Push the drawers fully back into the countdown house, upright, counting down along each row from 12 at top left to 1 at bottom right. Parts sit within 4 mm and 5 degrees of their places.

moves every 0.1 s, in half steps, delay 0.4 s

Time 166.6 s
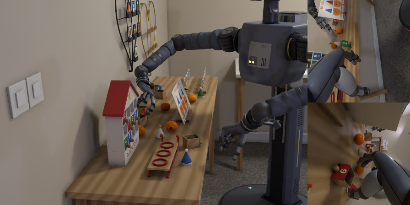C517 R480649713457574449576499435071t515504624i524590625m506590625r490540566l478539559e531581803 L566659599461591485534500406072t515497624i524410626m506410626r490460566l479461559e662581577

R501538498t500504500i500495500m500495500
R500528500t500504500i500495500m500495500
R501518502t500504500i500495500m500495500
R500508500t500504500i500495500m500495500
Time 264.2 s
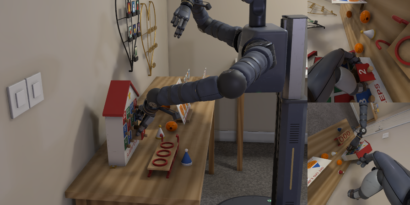C517 R527560728457590503492500400072t515503625i523590625m506590626r490540566l478539560e570559811 L481644630448585511482502402045t515485625i524425625m506425626r490458556l478458550e560580557

hold
L498500501t501490499i499504500m500505499
Lt499500500i500500501m500501500
Lt500502500i500499500m500499500
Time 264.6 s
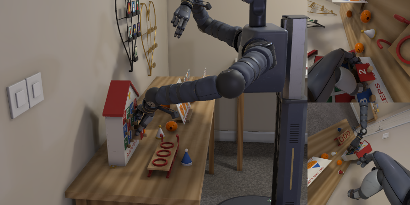C517 R527560728457590503492500400072t515503625i523590625m506590626r490540566l478539560e570559811 L480644630449585511482501402045t515485625i524425625m506425626r490458556l478458550e559580557

L502500499t500503500i500498500m500497500
L506500498t500503500i500496499m500496500
L510500497t500507500i500491500m500491500r500501502l500501501
L528500494501500504500t500510500i500487500m500487500r500503503l501502505
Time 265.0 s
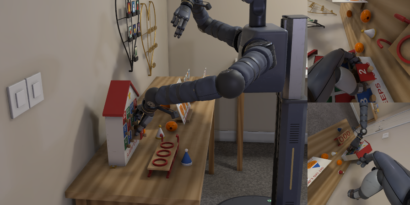C517 R527560728457590503492500400072t515503625i523590625m506590626r490540566l478539560e570559811 L480644630449585511482501402048t515487625i524424626m507424626r490458556l478458550e559580557

L542502488501500510500t500507500m500490499r500502506l500501504
L544502478502500516500r500501504l501502504
L533504468503500518500r500500503l500501504
L512508459503500518500r500500502l501501504
